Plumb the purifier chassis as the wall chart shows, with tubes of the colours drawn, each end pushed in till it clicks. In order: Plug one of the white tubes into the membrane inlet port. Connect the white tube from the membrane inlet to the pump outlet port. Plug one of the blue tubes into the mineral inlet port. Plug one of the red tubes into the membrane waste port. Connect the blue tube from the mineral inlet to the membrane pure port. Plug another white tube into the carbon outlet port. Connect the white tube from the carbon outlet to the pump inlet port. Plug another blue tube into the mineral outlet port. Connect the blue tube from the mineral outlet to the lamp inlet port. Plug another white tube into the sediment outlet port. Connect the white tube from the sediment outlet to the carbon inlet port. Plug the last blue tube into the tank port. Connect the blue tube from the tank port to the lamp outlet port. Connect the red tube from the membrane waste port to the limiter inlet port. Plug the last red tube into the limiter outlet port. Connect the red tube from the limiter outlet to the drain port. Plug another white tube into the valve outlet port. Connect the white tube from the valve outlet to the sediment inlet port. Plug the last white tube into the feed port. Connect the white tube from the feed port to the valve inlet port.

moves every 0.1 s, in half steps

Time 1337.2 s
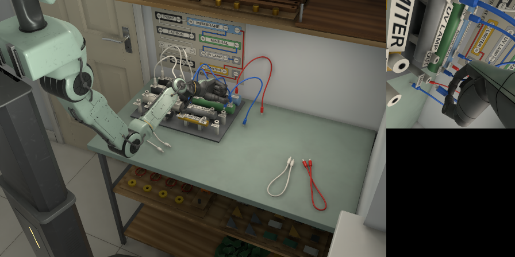C540 R529776623592530476517523596000t526545630i528562631m508554576r487552567e425755537

hold
hold
hold
hold
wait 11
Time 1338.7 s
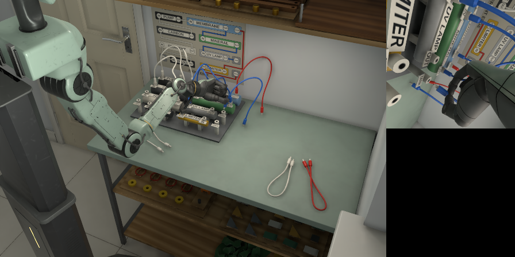C540 R529776623592530476517523596000t526545630i528562631m508554576r487552567e425755537

hold
hold
hold
hold
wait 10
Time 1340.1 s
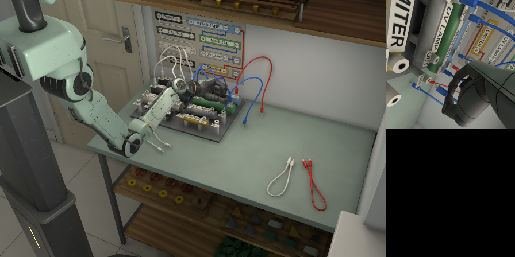C540 R529776623592530476517523596000t526545630i528562631m508554576r487552567e425755537

hold
hold
hold
hold
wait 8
